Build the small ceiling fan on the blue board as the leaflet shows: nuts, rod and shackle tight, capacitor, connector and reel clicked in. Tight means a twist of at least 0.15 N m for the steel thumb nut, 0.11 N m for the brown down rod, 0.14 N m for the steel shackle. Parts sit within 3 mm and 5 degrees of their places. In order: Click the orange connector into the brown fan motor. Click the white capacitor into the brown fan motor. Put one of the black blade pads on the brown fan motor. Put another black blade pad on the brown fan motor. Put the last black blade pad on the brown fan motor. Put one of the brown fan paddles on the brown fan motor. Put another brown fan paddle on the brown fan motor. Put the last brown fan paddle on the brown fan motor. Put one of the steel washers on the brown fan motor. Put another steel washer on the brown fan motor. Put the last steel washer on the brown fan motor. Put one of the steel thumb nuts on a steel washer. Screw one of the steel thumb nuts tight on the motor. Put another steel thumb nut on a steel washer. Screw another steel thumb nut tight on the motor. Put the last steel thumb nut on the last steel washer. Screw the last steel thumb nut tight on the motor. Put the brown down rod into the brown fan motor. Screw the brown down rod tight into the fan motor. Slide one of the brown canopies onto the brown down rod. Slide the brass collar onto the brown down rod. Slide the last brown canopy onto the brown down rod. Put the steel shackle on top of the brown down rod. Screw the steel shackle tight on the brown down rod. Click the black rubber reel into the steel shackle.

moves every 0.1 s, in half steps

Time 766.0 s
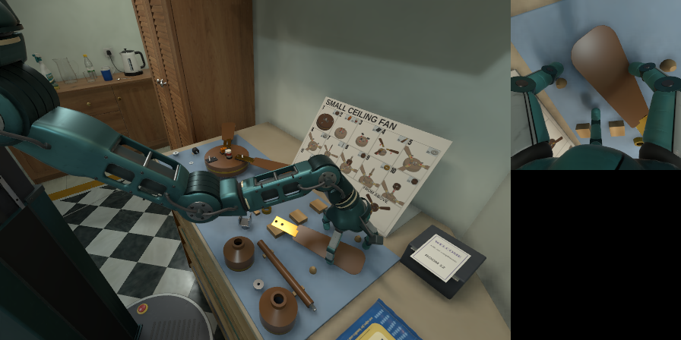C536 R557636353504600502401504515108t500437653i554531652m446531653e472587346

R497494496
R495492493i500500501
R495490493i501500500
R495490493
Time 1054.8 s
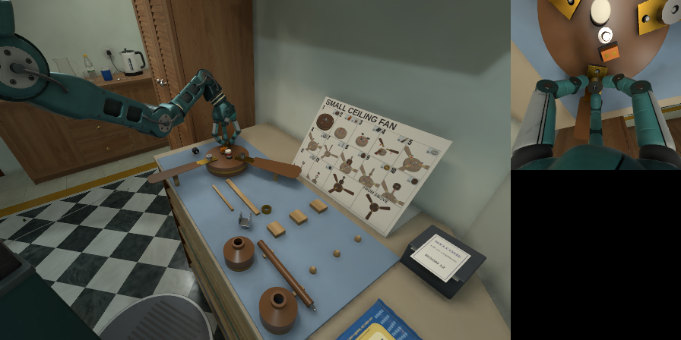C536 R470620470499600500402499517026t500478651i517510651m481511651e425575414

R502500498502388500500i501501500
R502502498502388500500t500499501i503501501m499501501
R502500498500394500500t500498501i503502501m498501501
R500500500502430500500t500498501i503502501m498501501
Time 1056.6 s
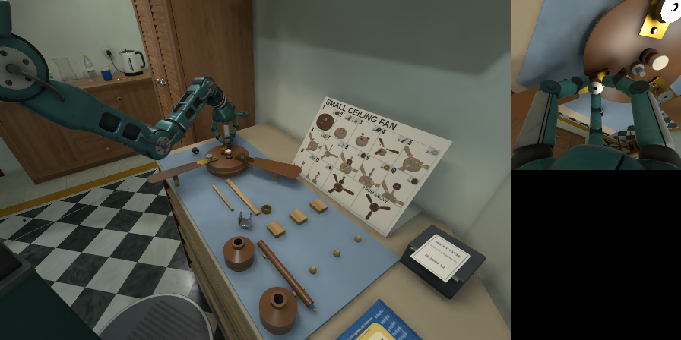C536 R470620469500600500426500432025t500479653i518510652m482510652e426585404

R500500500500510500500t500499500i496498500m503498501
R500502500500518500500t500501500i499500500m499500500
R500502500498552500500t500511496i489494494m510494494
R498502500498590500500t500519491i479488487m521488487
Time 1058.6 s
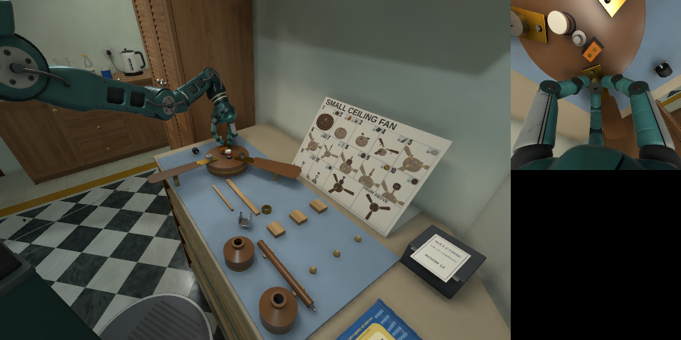C536 R470620469500600500428500569022t500480652i516509652m483510652e429563422

R498500500500394500500t500497499i501501499m497501499
R498502498500388500500
R500502498500388500500t500499500i501501499m499500500
R500500498502388500500i501501500
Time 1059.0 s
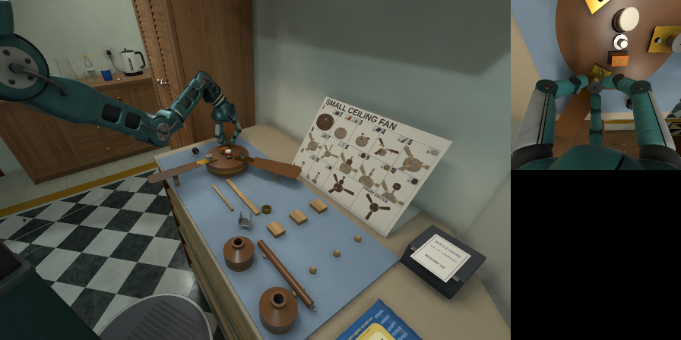C536 R470620469499600499401499486027t500478651i517510651m480511651e425579412

R500500500502388500500t500499501i503502501m499500501
R502500498502392500500i503502501
R502500500502430500500t500498501i503502501m499501501
R502500500500472500500
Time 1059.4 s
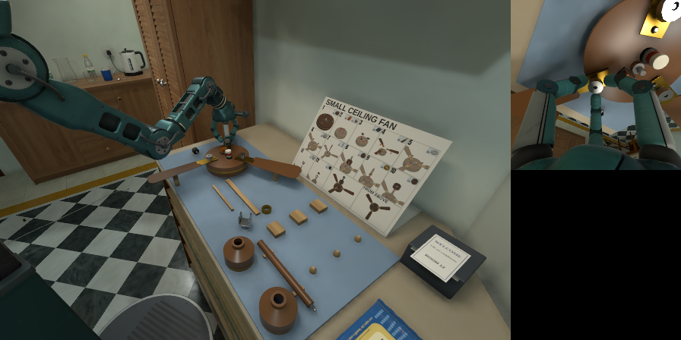C536 R470620469500600500428500431031t500476652i520512652m480512652e426585404

hold
hold
R500502498500504500500t500502500i499499501m502499500
R500500498500506500500t500505500i497498501m504498500
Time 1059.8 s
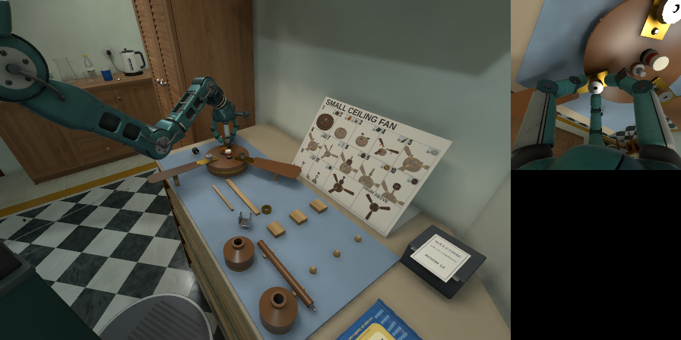C536 R470620469500600500427500432030t500477653i521512653m480512652e426585404

Rt500505500i496498500m504497500
R500500500500504500500t500505500i495497500m504497500
R500502500500510500500t500503499i496498499m503498499
R500502500500520500500t500510495i488493493m512493493
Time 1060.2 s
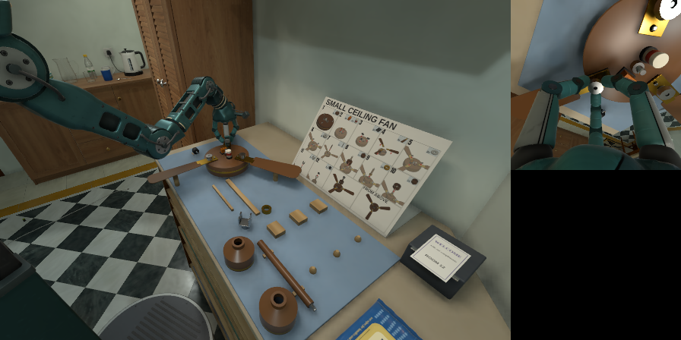C536 R470620469500600500423500436021t500480653i516509653m484509652e426585404

R498502498500554500500t500518490i479488486m521488486
R498502498500588500500t500515493i483490490m517490490
R498500500500606500500t500516492i482490489m519489488
R498500500498612500500t500518490i479488486m522487485
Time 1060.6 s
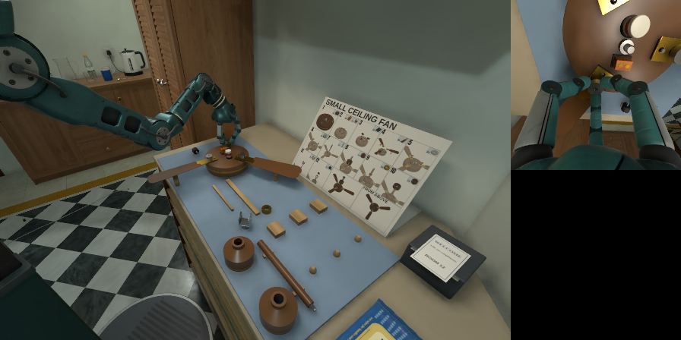C536 R470620469500600501400500495018t500482652i514508651m485509651e425581409

R498500500498612500500t500521488i476486483m525485482
R498500500498610500500t500522488i475486482m526485481
R500500500498602500500t500521488
R500498502498594500500i475486483
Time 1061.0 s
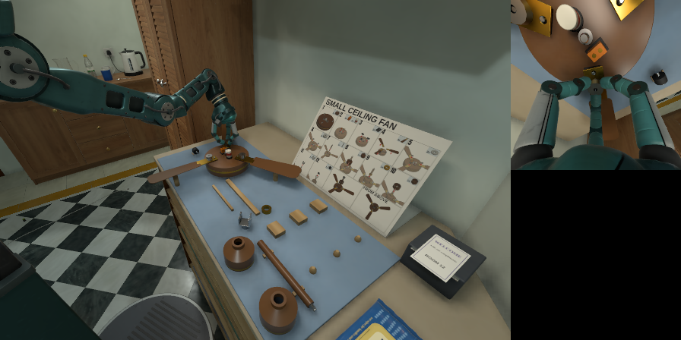C536 R470621469500600500425499566017t500483651i514508650m485509651e428567420

R498498500498570500500
R500498500500536500500
R500498500500510500500t500519490i478487485m524486484
Rt500514493i483491490m519489489
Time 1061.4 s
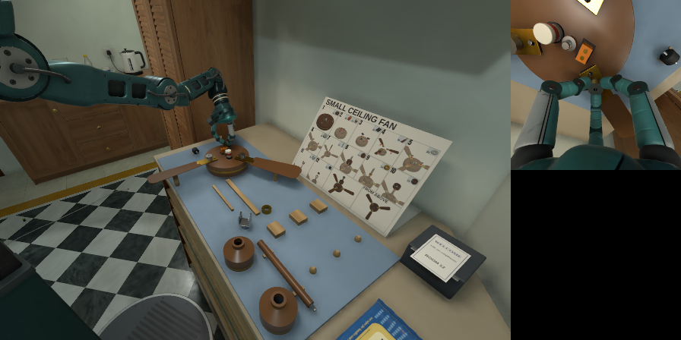C536 R470620469500600500443500582017t500483651i514508651m485509651e431556425

hold
Rt500507497i491495496m510494495
R500498500500496500500t500501500i499500500m501500500
R500498498500494500500t500499500i501500500m499500500
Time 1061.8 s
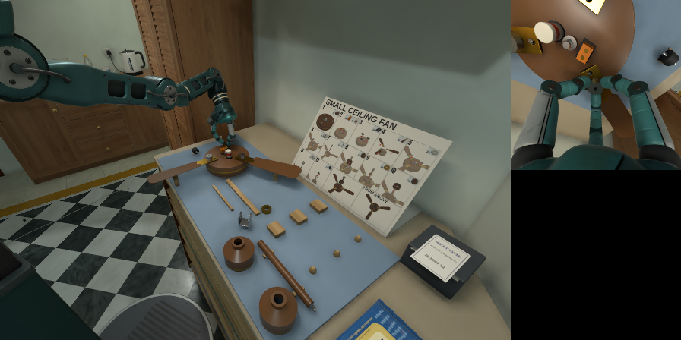C536 R470620469500600500441500581020t500481652i515509652m484509652e431556425

R500498498500490500500t500499499i501500499
R500500500500466500500t500499499i501501499m499501499
R500500500500428500500t500498499i502501499m499501499
R498500500500402500500t500498500
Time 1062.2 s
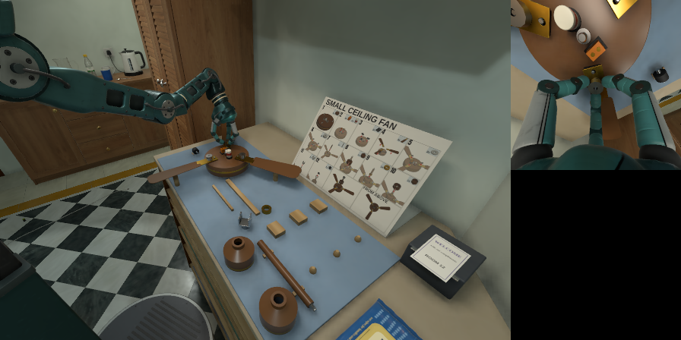C536 R470620469500600500416500555024t500479651i517510651m482510651e428565421

R498500498500392500500
R500500498500388500500i502501501m498501501
R502500498500388500500t500499501
R502500498502388500500
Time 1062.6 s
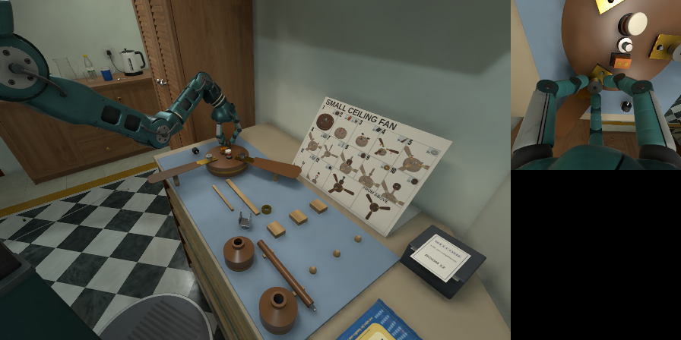C536 R470620469499600499403499476028t500477652i519511651m480511652e425580410

R502500498502388500500t500498501i502501501
R500500498502410500500i502501501m499501500
R502500500502452500500i502501501
R502500500500486500500t500499500
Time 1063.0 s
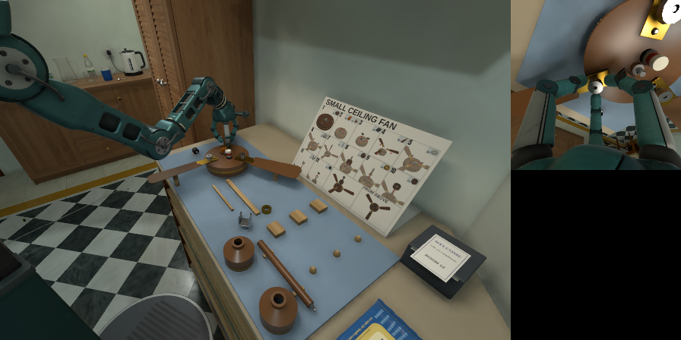C536 R470620469500600500427500431031t500476652i520512652m480512652e426585404

R500502500
hold
hold
R500500498500502500500t500502500i498499500m501499500
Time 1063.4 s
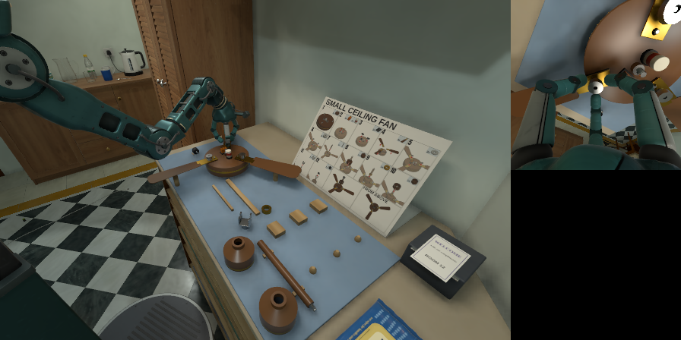C536 R470620469500600500428500431032t500475652i521512652m479512652e426585404

R500500498500504500500t500505500i496498500m503498500
R500500500500506500500
R500500500500506500500t500505500i496498500m503498500
R500500500500508500500t500499500i496498500m503498500
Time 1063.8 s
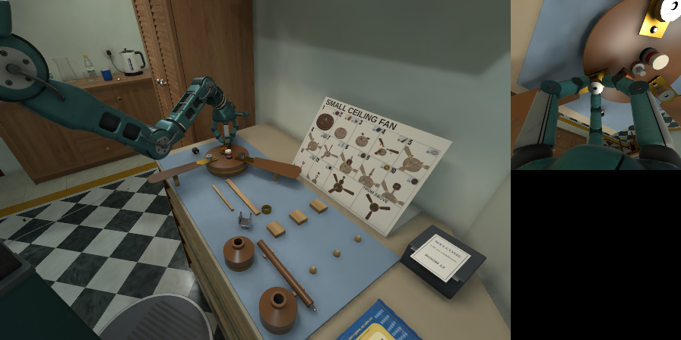C536 R470620469500600500425500434023t500480653i517510652m482510652e426585404

R500502500500518500500t500499500m503498501
R498502500500554500500t500506498i495497498m504497498
R498502500500590500500t500516493i484491490m516491491
R498500502500606500500t500523488i475485482m525486482
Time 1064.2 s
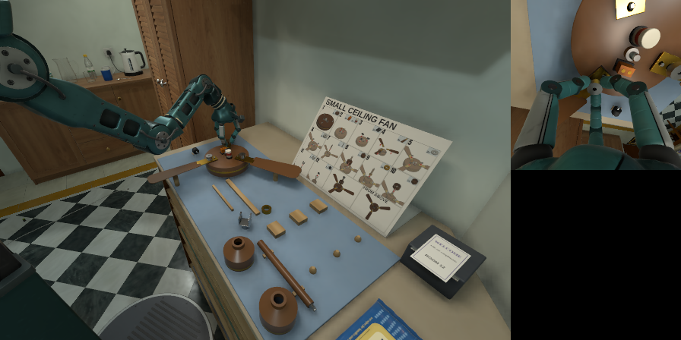C536 R470621469499600500403500475018t500481652i514508651m485509652e425583407

R500500502498612500500t500522488i475485482m525486483
R500498502498612500500t500521489i476486483
R500498502500610498500t500521489i475486483m525486483
R500498502500602498500t500522488i475486482m525486482
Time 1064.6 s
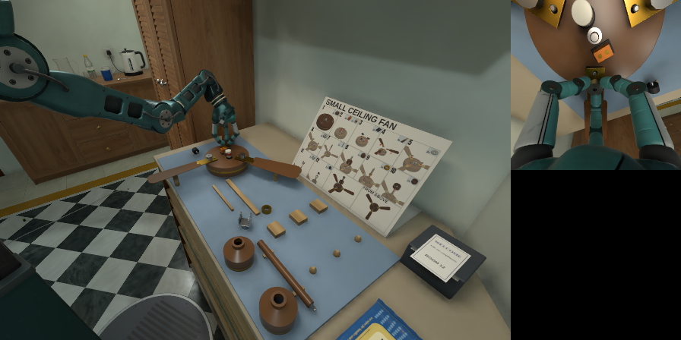C536 R470621469500600501415500553017t500482652i514508651m485509651e427571417

R502498502498594500500m525486482
R502498500498570502500
R502498500500534500500
R502496498500510500500i474486482m526486482
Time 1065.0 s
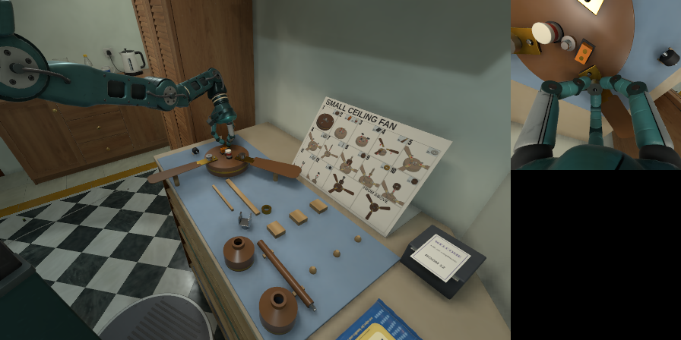C536 R470621469500600500442500582017t500482651i514508651m485509651e431557425

hold
hold
R502496500500498502500t500511495i486492492m514492492
R502496500500494502500t500499500i499500500m501500500
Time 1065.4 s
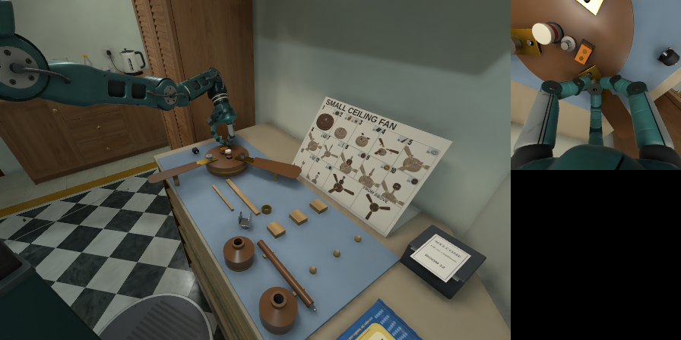C536 R470621469500600500442500582018t500482652i514508651m484509651e431556425

R502496500500490500500i501500500m499500500
R502496500500482500500t500499500i501501500m499501500
R500498500500448500500t500498499i501500499m499501499
R500500500502414500500i501501499m498501499
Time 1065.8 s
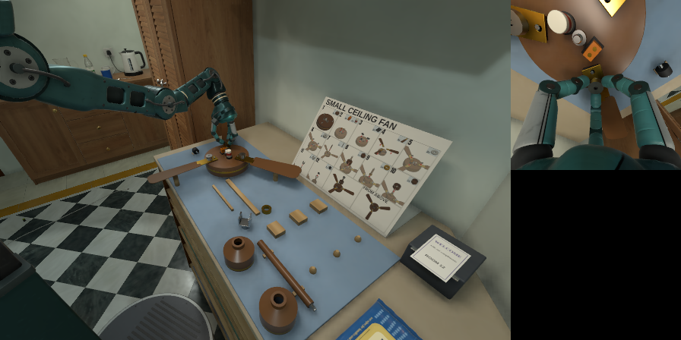C536 R470620469500600500422500563023t500479652i517510652m483510651e429562422

R498502498500394500500t500497500i502501499m498501500
R498500498500388500500t500498500
R498500498500388500500i502501500
R500500498500388500500t500499501i502501501m498501501
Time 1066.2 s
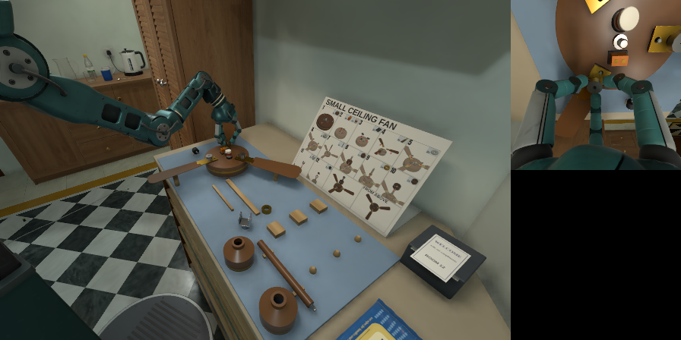C536 R470620469499600500401499487028t500477651i519511651m481511651e425579412

R502502500500388500500t500499501i502501501
R502502500502392500500t500499501i502501501m498501501
R502500500502430500500t500499500
R502500498502472500500
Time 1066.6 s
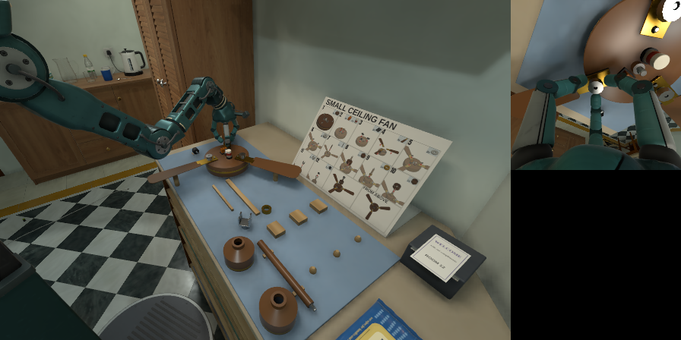C536 R470620469500600500427500431031t500476652i520512652m479512652e426585404

Ri501501500
hold
Rt500502500i498499500m502499500
R500500498500502500500t500504500i496498500m504498500
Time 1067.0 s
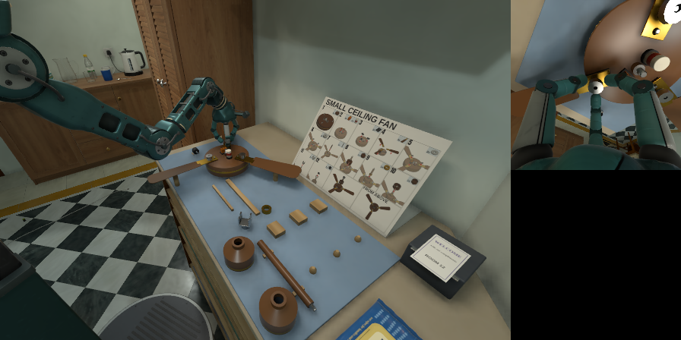C536 R470620469500600500428500431030t500477652i520512652m480512653e426585404

R500500498498504500500t500504500m504497500
R500500500498504500500t500504500i496498500m504497500
R500500502500506500500t500499500i496498500m504498500
R500500500500508500500t500505498i494497497m507496497
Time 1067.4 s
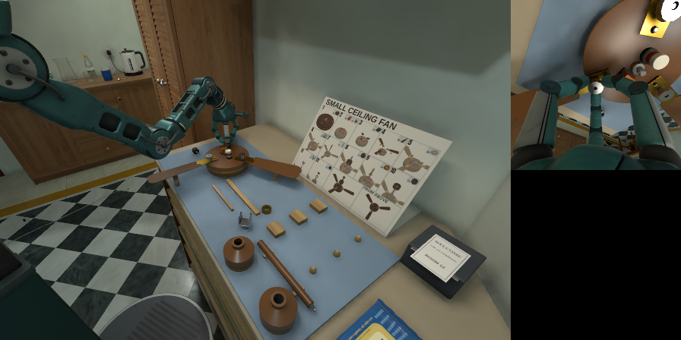C536 R470620469500600500426500433022t500479652i517510652m484509653e426585404

R500500500500516500500t500514493i484491490m517490489
R500502500500550500500t500522488i474485481m527485480
R500502500500588500500t500522488i474485481m528484480
R498500500500606500500
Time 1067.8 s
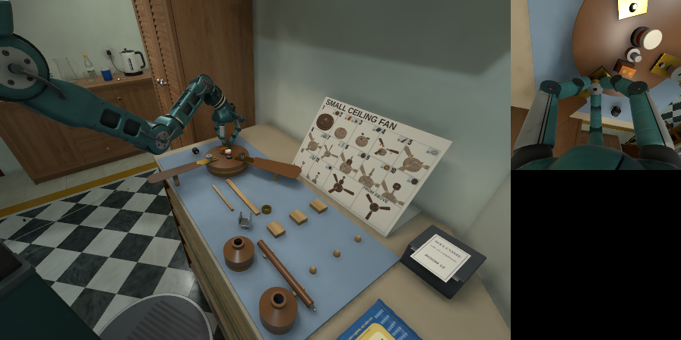C536 R470621469499600500404499473017t500482651i514508650m485508651e425583407

R498500500500610500500i475486483
R498500500498612500500
R500500500498610500500
R500500500498602498500
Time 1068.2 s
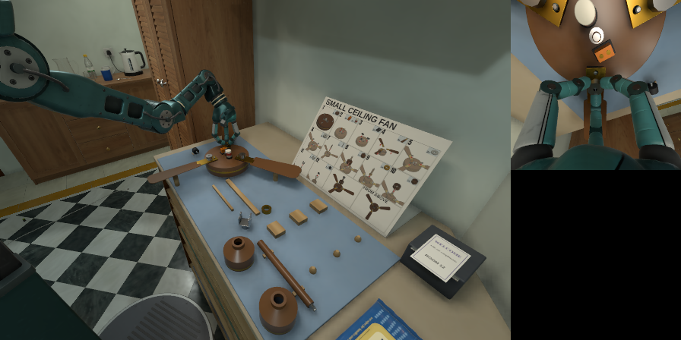C536 R470621469499600500409499543017t500482651i514508650m485509651e427571417

R500498500498594498500
R500498500500574500500
R502498498500538500500
R500498498500510500500
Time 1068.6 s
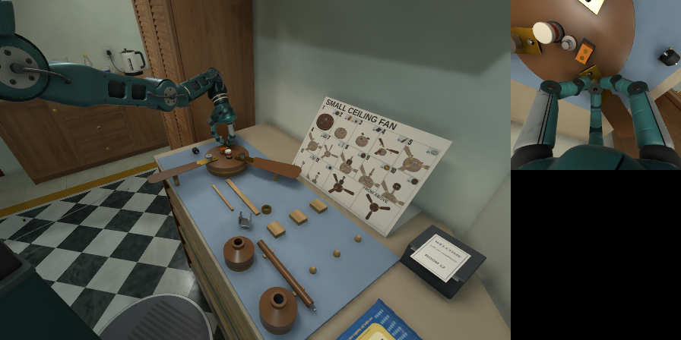C536 R470621469500600500443500582017t500482651i514508650m485509652e431557424

hold
hold
Rt500515492i480490488m522488486
R500498498500496500500t500505498i493496497m508495496
R500498498500490500500t500499500i501500500m499500500
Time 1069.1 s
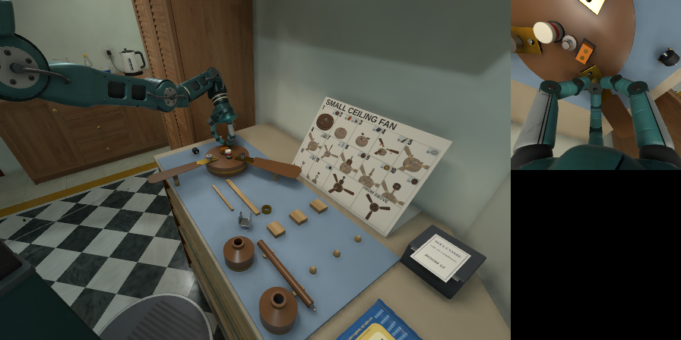C536 R470620469500600500441500581019t500482651i515508651m484509652e431557424

R500498498500480500500t500499500
R500498500500448502500t500498500i501501500m499500500
R500500500500414502500t500498500i502501500m499500500
R500500500500394500500t500498499m499501499
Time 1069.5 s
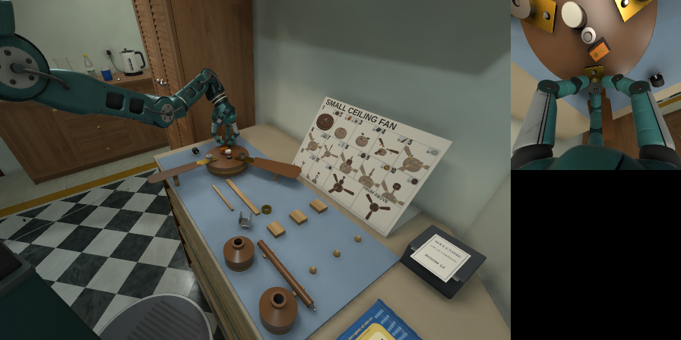C536 R470620469499600500411499546024t500479651i517510651m482510652e428568419

R500500498500390498500
R500500498500388498500t500501500
R500500498500388500500t500500501i502501500m497501501
R500500500502388500500t500499501
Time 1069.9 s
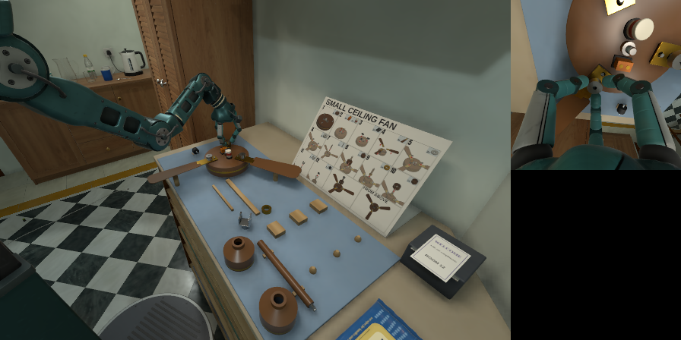C536 R470620469500600499406499467027t500478651i518510651m481511652e425581409

R500500500502392500500
R500500500502428500500t500498501i502501501
R502500498i502501501m499501500
R502500498500496500500t500498501i502501501
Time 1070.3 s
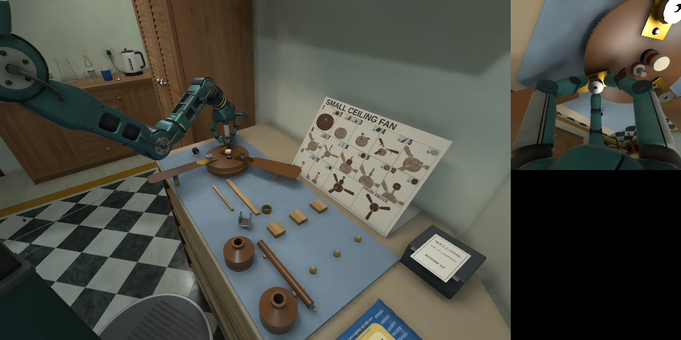C536 R470620469500600500428500431031t500476652i520512652m479512652e426585404

hold
Rt500499500
Rt500502500i499499500m502499500
R500500500500502500500t500505500i496498500m504498500
R500500500500504500500t500505500
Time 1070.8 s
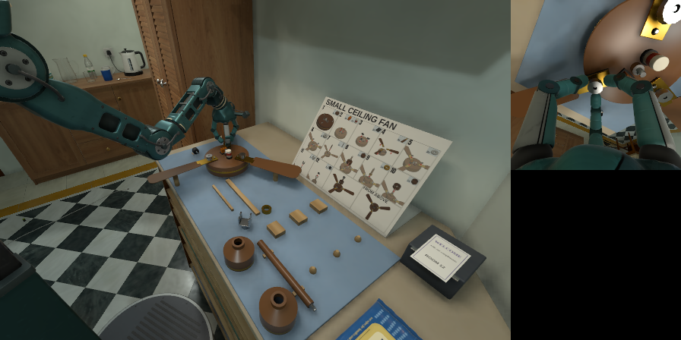C536 R470620469500600500427500431027t500479653i519511652m481511652e426585404

R500500500500506500500t500505500i496498500m504498500
R500500500500506500500t500501500i496498500m504498500
R500502500500508500500t500506497i494497497m506496497
R500502498500516500500t500514493i485491491m515491491
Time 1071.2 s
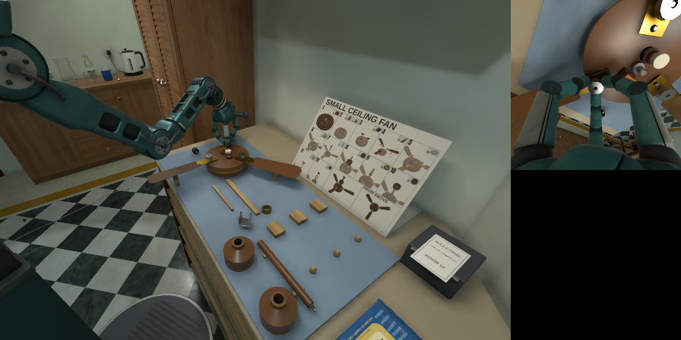C536 R470620469500600500423500436020t500481652i515509652m484509652e426585404

R498502498498550502500t500521489i477486484m523486484
R498502500498586502500t500521488i476486483m524486483
R498500500500606500500t500522488i475486483m526485482
R498500500500612498500i475486483m526485481
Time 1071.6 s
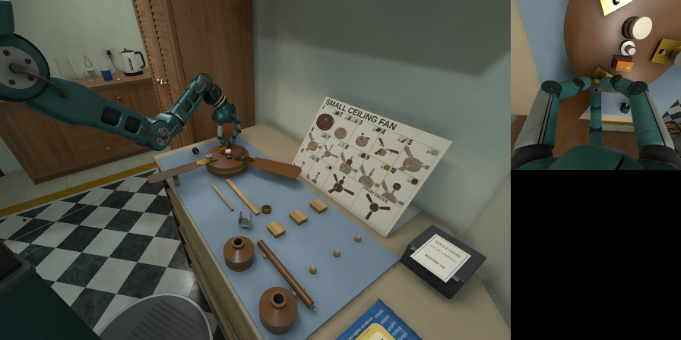C536 R470621469499600501400499493017t500483651i514508651m485509651e425581409

R498500500498614498500
R498500500498610500500
R498500502498602500500
R498500502498592500500
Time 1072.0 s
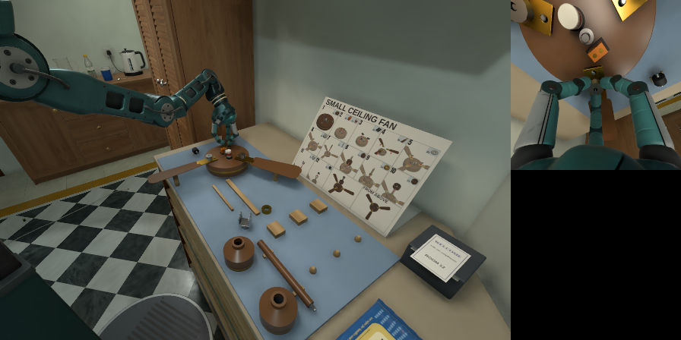C536 R470621469500600500424500565017t500483651i514508651m485509651e428567420

R498500500500574500500
R498500500500540500500
hold
R500500500
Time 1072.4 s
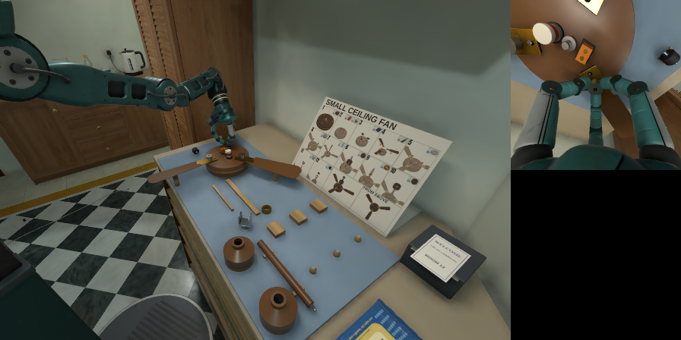C536 R470621469500600500443500582017t500483651i514508651m485509651e431557425

hold
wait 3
R500498500
hold
hold
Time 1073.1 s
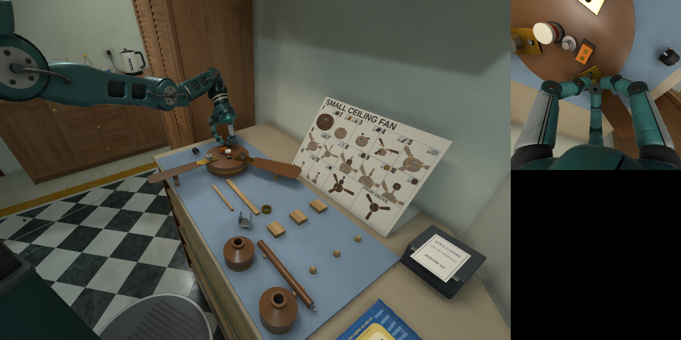C536 R470621469500600500442500582017t500483651i514508651m485509651e431557425

Rt500517491i480489487m522487486
R500498500500496500500t500507497i492495496m509495496
R500498500500492500500t500499500i501500500m499500500
R500498500500482500500t500499500
R500498502500450500500t500499500i501501500m499501500
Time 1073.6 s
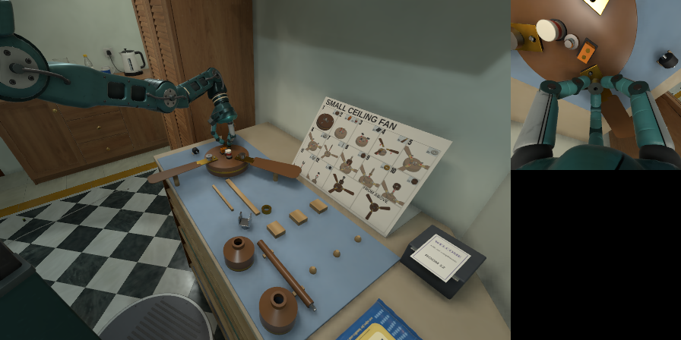C536 R470620469500600500437500578022t500480652i516509651m483510652e430559424

R498498502500416500500t500498499i501501499m499501499
R498500500500398500500t500498499i502501499m498501499
R500500498500392500500m498501500
R502500498500390500500t500499500
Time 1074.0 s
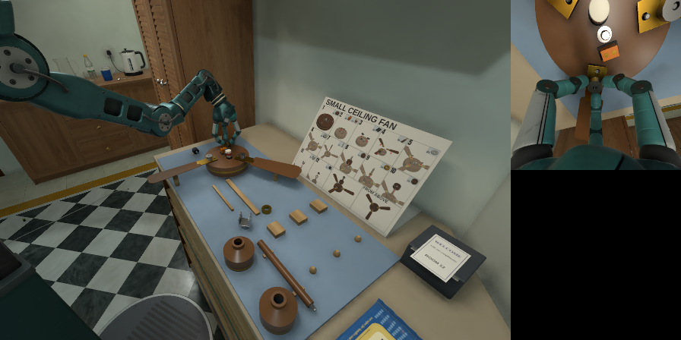C536 R470620470499600500404499529025t500478651i517510651m482510651e426575415

R502500498500388500500
R500502498502388500500t500499501i501501501m499501501
R500502498502390500500t500498501i502501502m498501501
R502500498502426500500i503501502
